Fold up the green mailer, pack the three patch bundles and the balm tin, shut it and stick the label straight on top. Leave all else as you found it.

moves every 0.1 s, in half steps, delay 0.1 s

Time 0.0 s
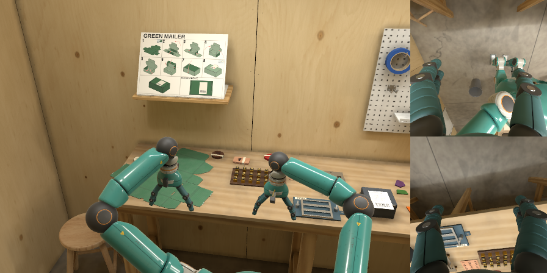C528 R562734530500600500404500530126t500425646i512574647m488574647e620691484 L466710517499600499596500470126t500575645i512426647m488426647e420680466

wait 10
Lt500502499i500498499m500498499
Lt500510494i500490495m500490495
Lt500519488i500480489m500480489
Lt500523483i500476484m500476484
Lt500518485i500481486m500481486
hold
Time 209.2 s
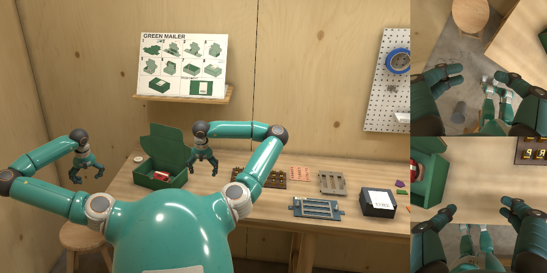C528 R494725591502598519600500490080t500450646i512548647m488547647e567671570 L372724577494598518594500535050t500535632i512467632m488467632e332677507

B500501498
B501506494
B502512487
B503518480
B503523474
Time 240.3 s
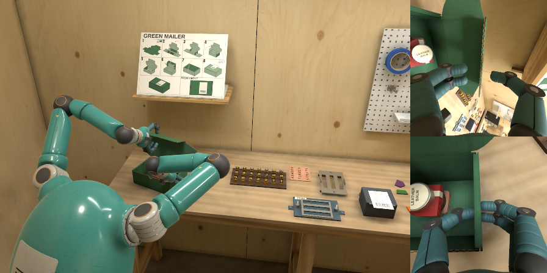C528 R463748603532577556587500451004t500488629i512510629m488509631e509684538 L442699621543549576525413543036t500527630i512474631m488474631e351652608

hold
hold
hold
R500498500t500507496i500494497m500493496 L496500501498500499500t500496500i500505500m500505500
R500496500t500500499i500499500m500499500 L489500501496500499500e486514510
Rt500498500i500501500m500501500 L479500500494500498500t500496500e476524516
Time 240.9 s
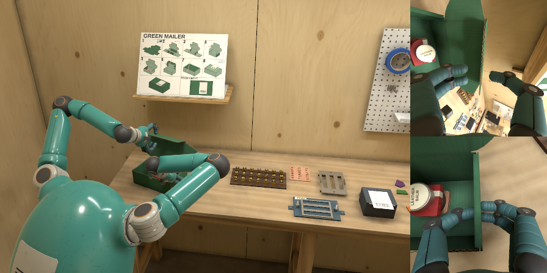C528 R463748603532577556587500451005t500488630i512510630m488510631e509684538 L440699621543550575525414544030t500524630i512477631m488477631e350653609

R500494500t500498500i500503500m500503500 L470502501492500498500t500498498i500503499m500503499e466528517
R497488497t500497500i500504500m500504500 L466500500490500497500t500499500i500501500m500501500e460530515
R495478496502502501500t500493500i500509500m500509500 L464500502491500495500t500499499i500503499m500503499
R494468492501506504500t500492500i500509500m500509499 L463502503489500495500t500494497i500506497m500506497
R495456490499512510500t500495500i500506501e499468489 L465502506487500496500t500500501i500499500m500499500
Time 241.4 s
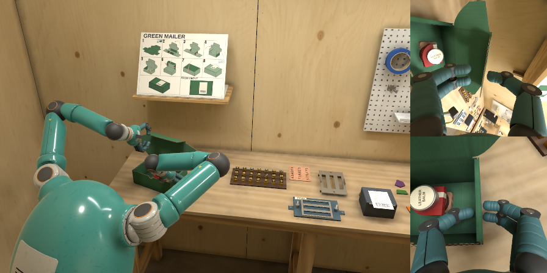C528 R462743603532577556586501449021t500480630i512518630m488518631e509681537 L431700621545555570522417551022t500521628i512482629m488482629e338660612

R503458489499522523500m500503500e508474480 L464504514483500495500t500502501
R512464489499530531500i500501500e521492473 L463508520478500491500t500503502
R518472489499534537500e527498466 L461510524474500490500
R522474490499534539500e531500461 L461510526473500492500
R522474488500536542500 L460510528473500492500
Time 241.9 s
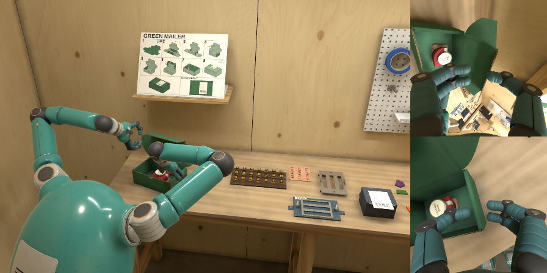C528 R465733599520586547562526426026t500478630i512521630m488521631e514678529 L420702627550567556516430570026t500522630i512479630m488479630e319666610

R522474488500536542500 L460510528472500489500
R522474490498536541500 L461510526472500489500
R520474489498536541500 L461510526474500490500
R521476492500536542500 L465510527474500490500
R522476496500536540500 L471510527474500490500
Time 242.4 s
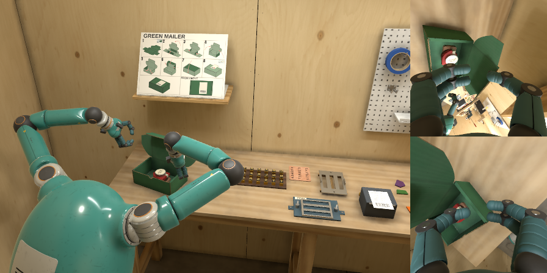C528 R470727596502590543524541412026t500478630i512521630m488521631e521680518 L411705633556573539510447584026t500522630i512479630m488479630e304673604

R522478504499536539500 L483508528476500491500
R523480513498536541500 L492510527478502491500
R524482518500538542500 L498510527479500494500
R524482518500538540500 L500510527479500494500
R522482517499536539500e508504480 L503510526478500491500
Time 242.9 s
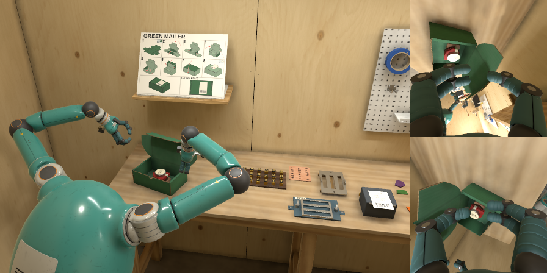C528 R476720600481587545471539412026t500478630i512521630m488521631e525683511 L408708641562575521507468594026t500522630i512479630m488479630e302676603

R521482519499536539500 L503510526478500491500
R521482519500536540500 L503510526480500492500
R521482519500536540500 L503510526480500492500
R524482518500536542500 L503510526477500493500
R521482519500536540500 L502510528479502494500
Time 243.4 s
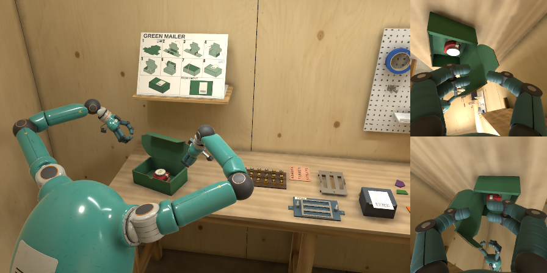C528 R482715605466577554432519429026t500478630i512521630m488521631e527685506 L409711648568573505505488599026t500522630i512479630m488479630e305677606

R521486521499530537500 L504512528481504492500
R522490525500518534500 L508512530484508491500e524502518
R521498534506496523500 L516514536493520489500e538504526
R518508543509478513500 L526514539499530489500
R507518544508472507500 L532522531503532490500
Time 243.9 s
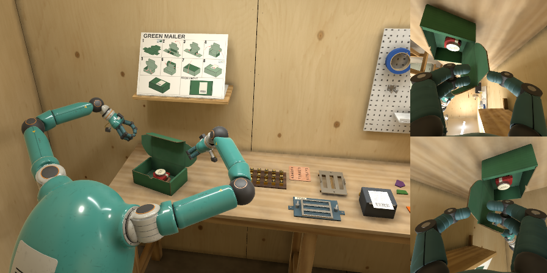C528 R487714615450566555429504430026t500478630i512521630m488521631e527691508 L414714656573567486522496597026t500522630i512479630m488479630e314679613

R494522540508474502500 L536524519507526492500
R481526530506482500500 L535526500506516495500
R471526520 L533526487
R475522513 L525520487
R483514509 L516512490
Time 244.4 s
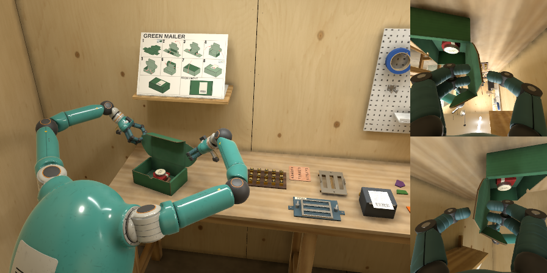C528 R482720621443564552437506423026t500478630i512521630m488521631e525697517 L422720655573565480532493594026t500522630i512479630m488479630e323683617

L507506496
hold
hold
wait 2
Rt500505500i500496501m500496500 Lt500494499i500504500m500504500
R500500500t500506500i500495500m500495500 Lt500493499
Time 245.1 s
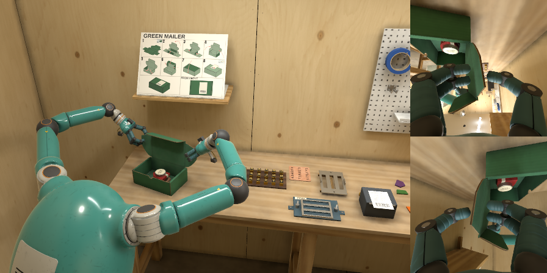C528 R481721621444564552436507423022t500480630i512519631m488519631e524697518 L423721655573565480532493595021t500519629i512481630m488481630e323683618

Ri500495500m500495500 Lt500494500i500505500m500505500
Rt500503500i500495500m500495500 Li500505500m500504500
Rt500502500i500495500m500495500 Li500505500m500504500
Rt500503500i500495500m500495500 Lt500498500i500505500m500504500
Rt500503500i500495500m500495500 Lt500497500i500505501m500504501
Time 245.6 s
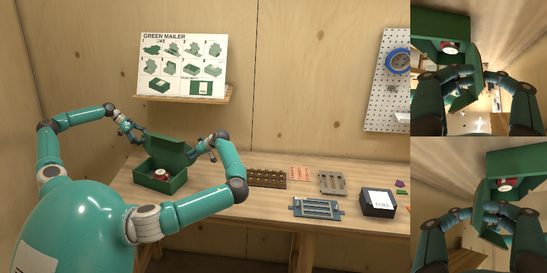C528 R481721621444564552436507423011t500485630i512513631m488512631e524697518 L423721655573565480532493595011t500515630i512487630m488486630e323683618

Rt500504500i500495500m500495500 Lt500496500i500505501m500504501
Rt500504500i500495500m500495500 Lt500496500i500505500m500505500
Rt500504500i500495500m500495500 Lt500496500i500506500m500506500
Rt500502500i500496500 Lt500498500m500506500
Rt500503497i500497498m500497498 Lt500499498i500502498m500501499
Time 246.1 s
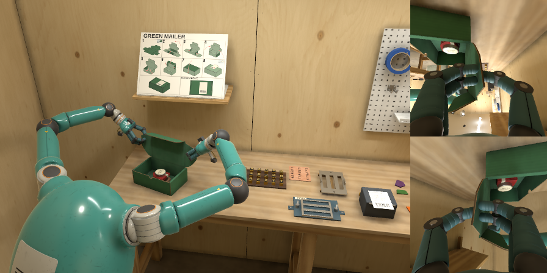C528 R481721621444564552436507423001t500489631i512507632m488507632e524697518 L423721655573565480532493595001t500511631i512493632m488493631e323683618

Rt500508493i500494495m500494495 Lt500494495i500505496m500503497
Rt500511491i500492493m500491493 Lt500490492i500508494m500506495
Ri500492494m500492494 Lt500489493i500509494m500507495
Rt500511494i500491495m500491495 Lt500489493i500510494m500508495
Lt500490494
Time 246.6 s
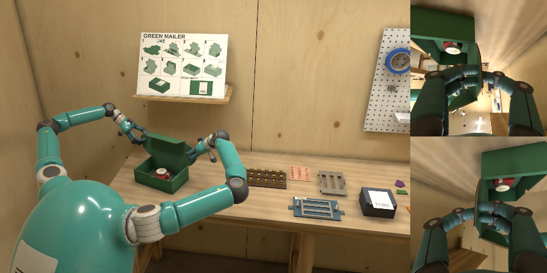C528 R481721621444564552437506423000t500491628i512507630m488506630e524697518 L423721655573565480532493595000t500509628i512493631m488493630e323683618

L498500501m500509495
hold
hold
R499500498501508498500 L498500499502494501500
R497500495501516496500 L497500495502486501500
R492500491499526496500 L493502488501476502500
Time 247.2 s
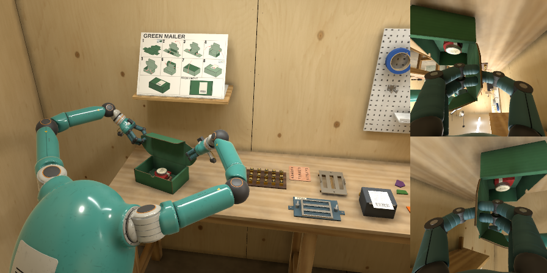C528 R480721621447565555432507427000t500491629i512507631m488507631e525696516 L423721654574566484528492596000t500509629i512493631m488493630e321682617

R487498488495534496500 L493500483498468506500
R482498484489538503500 L496500478491464508500
R477498485485540508500 L499500475483464507500
R474498488485538514500e495466496 L502500471479464506500
R471498491486538519500 L507500471478464504500e491482489
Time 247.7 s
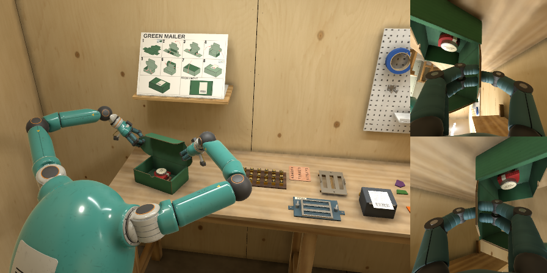C528 R476721617465569563411498454000t500491629i512506630m488506630e526687511 L422721649572570501496503600000t500509628i512494631m488494630e314678612

R470498495488538519500 L511500472477464499500e495480490
R467498498492538520500 L514500473478464496500
R465498504496536522500 L518502474479464494500
R464500508500536521500 L522502475481464492500
R464502508502536520500t500510494i500490493m500491494 L522504475486464490500
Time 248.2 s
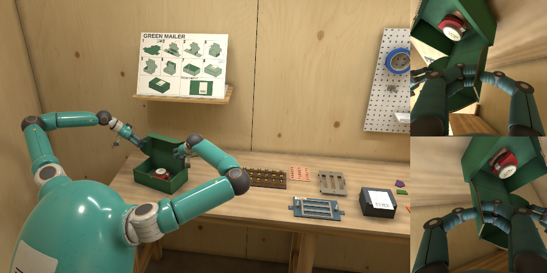C528 R470720617477568570403478489000t500490629i512507631m488506631e524683513 L424720643572568514462522590000t500510628i512493631m488493630e312674609

R463506503507532517500 L520508475492468485500
R464514495512520508500 L513516471498480485500t500490496i500511492m500508495
R467520486515508498500 L504524468508492488500
R469528478515498492500t500511497i500488491e510544503 L495530467515502492500
R474532475512490489500e511552499 L490534470518510497500t500491497i500514490m500510494e493508496
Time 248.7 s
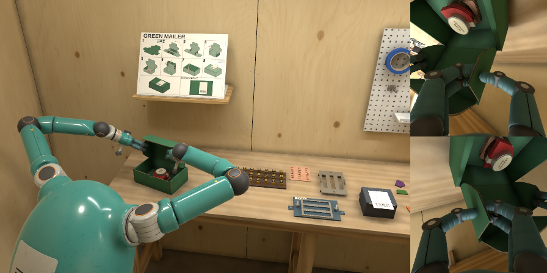C528 R464724613488557581403476502002t500489627i512509633m488507631e525688514 L424724636577557529450524583001t500510627i512491633m488492631e308675607

R480536477505484483500t500510497i500486489e509546499 L489538474520516504500e487514496
R485538481503482478500e504538499 L488538478520518508500e489516497
R488534484500486479500e504530501 L490534484515514511500t500492499i500516487
R490520491498488485500e498520506 L497520491512510508500
Rt500510498i500485487 L502514494506508506500
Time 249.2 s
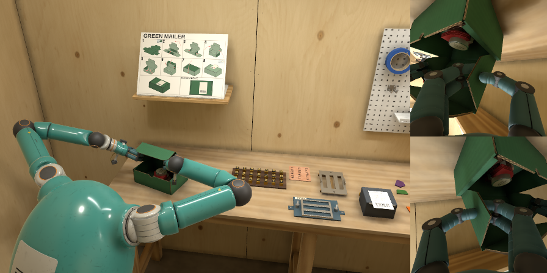C528 R462729609489556582401491493002t500489627i512510634m488507631e526696513 L421730633577556530458509590001t500510626i512490634m488492630e304678606

L503510497t500492501i500517486
L503508497
Rt500509499i500483485
Rt500508500i500485486m500492495 Lt500494500i500513491m500507496
Rt500506501i500486487m500493496 L503508497t500498500i500505497m500503499
Rt500505501i500488489m500494497 L502508494t500501500i500499500m500499500
R496508501t500504502i500489490m500495498 L502508494t500502500i500498499m500498500
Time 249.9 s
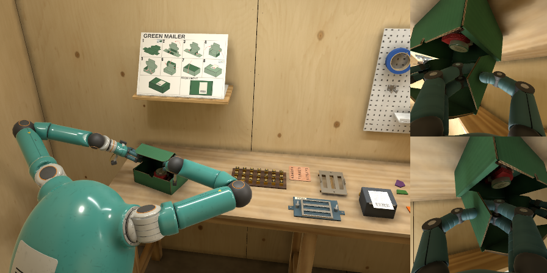C528 R462730608489556582401492492003t500488628i512510634m488507631e527697513 L421731632577556530459508591002t500511626i512489635m488492631e304678605

Rt500504501i500490491m500496498 L499506496t500503500i500496499m500496499
L495504494t500504501i500496499m500495500
Ri500491492m500497498 L488502492t500514502i500486498m500487500
R498508501498498499500 L476500491t500516503i500487497m500486500
Rt500503501i500491493 L464496493t500510503i500491497m500489500
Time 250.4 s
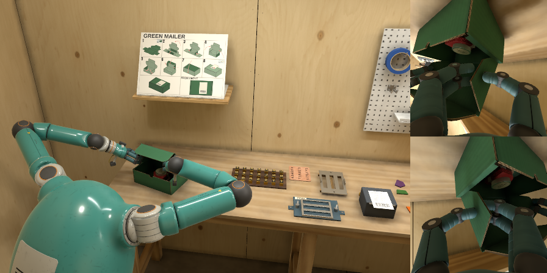C528 R462730608488556582401492492004t500489628i512511634m488507631e526697513 L419731630577557529460508591022t500521628i512480633m488483630e301679603

L448490501t500502501i500497498
L436482510501502504500
Ri500491493m500497499 L444470512502510513500
L464458508503520524500
L486452506505532533500
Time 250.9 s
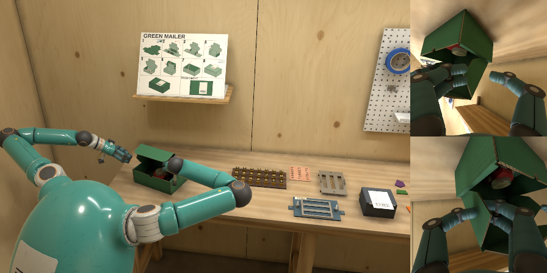C528 R461730608488556582401492492004t500489628i512511634m488508631e526697513 L404725631573564525466503594034t500526629i512475631m488475631e291682594

L502446507505538539500
L510444509504540543500
L512444508506540544500
L520448502506540542500
L531452495506538542500
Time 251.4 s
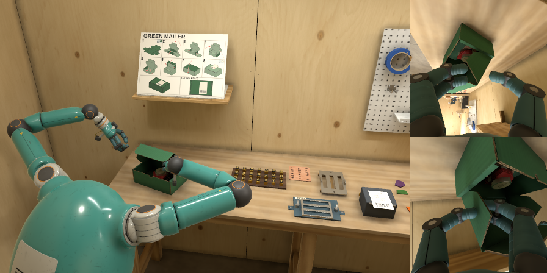C528 R461730609488556582401492492004t500489628i512511634m488508631e526697513 L405712632552585507499492600034t500526629i512475631m488475631e307671605

L550456486506538544500
L565460478506536544500
L573472472505534539500e633446515
L574488470505530533500
L572510470504522526500
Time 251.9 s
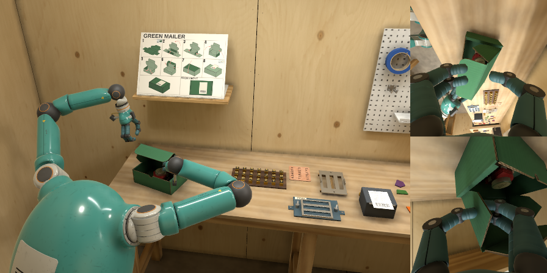C528 R461730608488556582401492491004t500489628i512511634m488508631e526697513 L420702627517599499536495593034t500526629i512475631m488475631e342657612

L569530471503516518500
L565538472502512513500
L561538472503510511500
L546530479502508507500
L527520487501506504500
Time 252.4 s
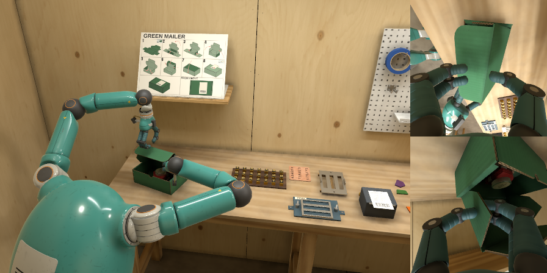C528 R461730608488556582401492491004t500489628i512511634m488508631e526697513 L438710619501600500549499587034t500526629i512475631m488475631e364657611

L512510495
hold
hold
hold
hold
R498506499t500502500i500493495m500498499 L499502502t500503500i500497500m500497500
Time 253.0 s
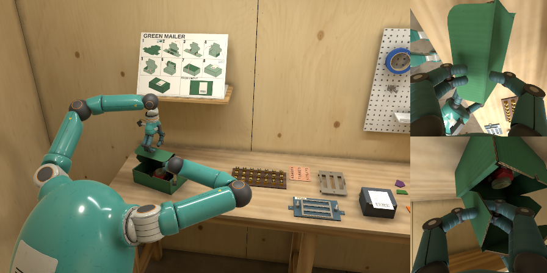C528 R461730608488556582401492491004t500489628i512511634m488508631e526697513 L440711618500600500551500586034t500526629i512475631m488475631e366658611

R497506497t500501500i500498498m500499499 L499504502t500509503i500491503m500491503
Rt500499500i500501500m500501500 L499508502500498500500
R497506495t500498500i500502500m500502500 L499510504t500506502
R497506491t500496500i500503500m500504500 L499510504498498499500
R496502484t500495501i500505500m500505500 L499508502m500499500
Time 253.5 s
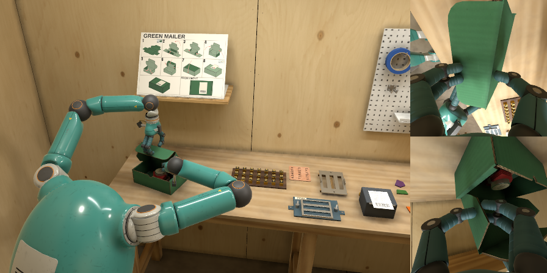C528 R461731607488557581401492491008t500486628i512513634m488510631e527697513 L440713619500600500550500587051t500535632i512466633m488466633e365659612

R498500472t500488502i500512498m500514500
R501498461t500491501i500510497e510512474
R522490463i500506497m500509499e515504457 Le499494496
R543484469499498496500m500503499 L500502500
R553478470495494488500 L501510502499500502500
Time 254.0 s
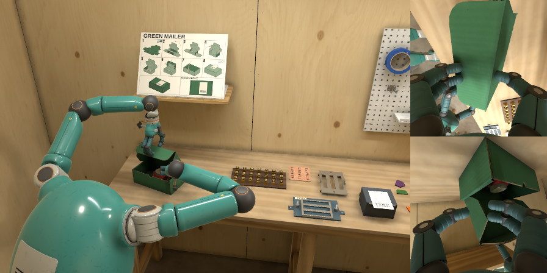C528 R467728597488558581401494490030t500476630i512523631m488523631e530697503 L440714619500600499550501587052t500535632i512466633m488466633e365658611

R552476466492490479500 L503522505498500501500
R542472465488484469500 L501532502502500499500
R531474466484480462500 L499540498510500495500
R532474476484480457500 L494540492520498489500
R536476486484480455500e492464500 L491538489526498485500i500500499
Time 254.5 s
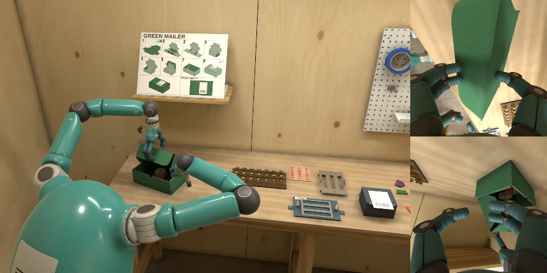C528 R478721589497570572407524473031t500476630i512523631m488523630e530686492 L440723618505599510549489587053t500536632i512465634m488466633e363660613

R536478492484480455500 L491534487528500483500
R535482494484478457500 L493534488528500483500i500501500m500501500
R537488495482478457500 L496536493525500487500t500498500
R539488497484480455500 L497536495518500489500
R537490497484480455500 L497538495510500495500
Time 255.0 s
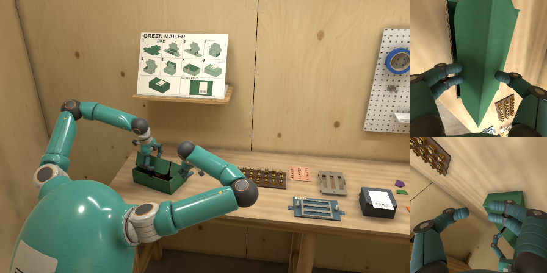C528 R487718587512577563428550452031t500476630i512523631m488523630e528680494 L439731616518594530546465582053t500536632i512466633m488465633e357658613

R537492497484480457500 L495536494500500500500
R536492498486480458500 L496528493489500507500
R534492498486482462500 L495522490479500513500
R523494499490486472500e495488503 L493518489472500517500t500498501m500502500e515512505
R513496498493492481500 L493514488467500519500m500501500
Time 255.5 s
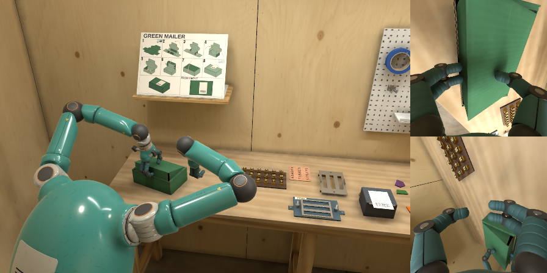C528 R497715586530577556460564434031t500476630i512523631m488523630e527678496 L437738613510598517549481585053t500536632i512466633m488466633e359661614

R507498498 L493514488467500519500
R502500501 L495518490470500516500t500497500
R499500502500500500500 L497516495475500513500m500499500
L499512496483500509500
R500500500
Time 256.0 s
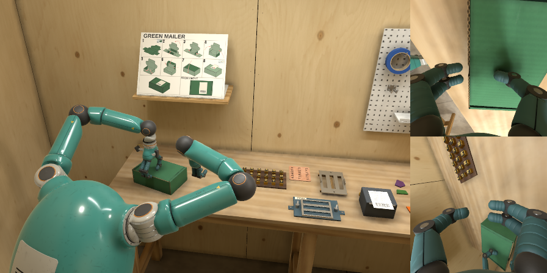C528 R497715586532577556462564433031t500476630i512523631m488523630e527677497 L435741611498600496549504587050t500534632i512466633m488466633e363667616

hold
Lt500500501
hold
L500502500t500497498i500504497m500504497
L500494500t500489498i500512497m500512497
L500480500m500512498
L498458501500502500500i500506499m500506499
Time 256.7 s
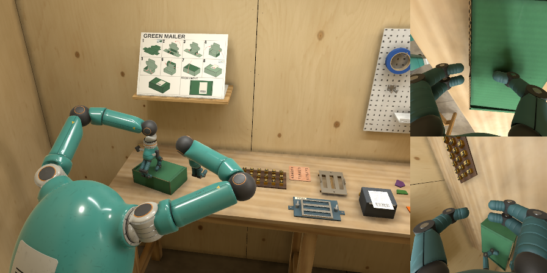C528 R497715586532577556462564433031t500476630i512523631m488523630e527677497 L435740611498600496549505587037t500527630i512473631m488473631e363666616

L491446503502506499500t500499499i500500499m500500499
L476450509504520499500t500498499i500501499m500501499
L462460516506536500500t500500499i500503500m500503500
L446472521508548502500t500501500i500501500m500501500e448490499
L436480524508556502500t500499499i500503499m500503499e440492498
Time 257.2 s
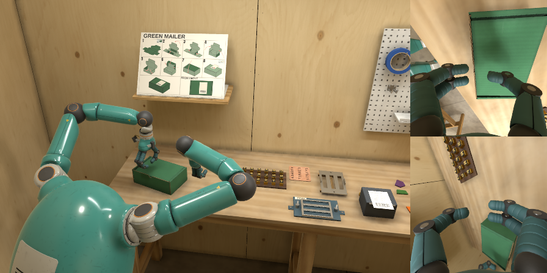C528 R497715586532577556462564433031t500476630i512523631m488523630e527677497 L429728613498600500565501576028t500523629i512478630m488478630e354662615

L432482525510560503500t500500501i500501500m500501500
L432484525510560501500t500498500i500502500m500502500
L432484525510560501500t500501501i500499501m500499501
L432484525510558503500t500498499i500501500m500501500
L432482525510558503500t500500501i500500501m500500501
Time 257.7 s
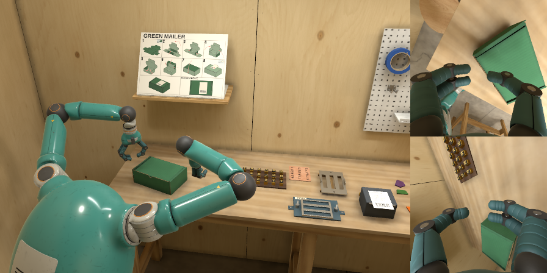C528 R497715586532577556462564433031t500476630i512523631m488523630e527677497 L410723621499600510596498529026t500523629i512479630m488479630e334664614

L432482525510560503500
L436484524510558503500
L441486524510552503500
L455488518506540502500
L472494510504526501500
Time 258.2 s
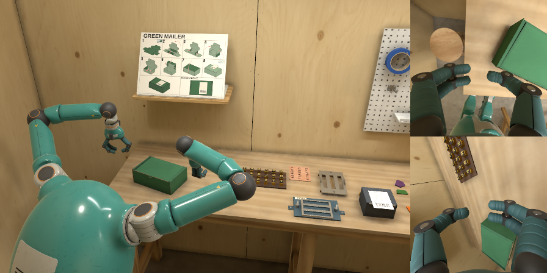C528 R497715586532577556462564433031t500476630i512523631m488523630e527677497 L393718627505598517598499478026t500522630i512479631m488479631e315669609

L488498505502512501500
hold
hold
hold
B500498501
B500496502
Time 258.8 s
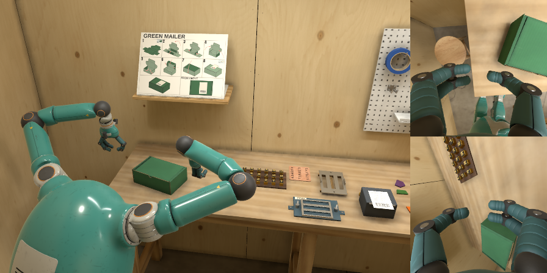C528 R497715586532577556462564433031t500476630i512523631m488523630e527677497 L391718628506598518595500470026t500522630i512479631m488479631e314670608

B500492504
B500489506
B500486507
B500483508
B500479510
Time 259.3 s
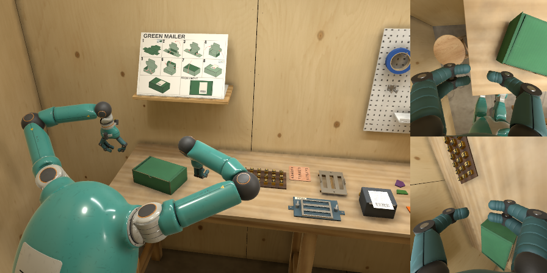C528 R500715586531577556463564433031t500476630i512523631m488523630e533677497 L393718626505598518596500472026t500522630i512479631m488479631e317670603

B500477512
B500475513
B500472514
B500470515
B501468516
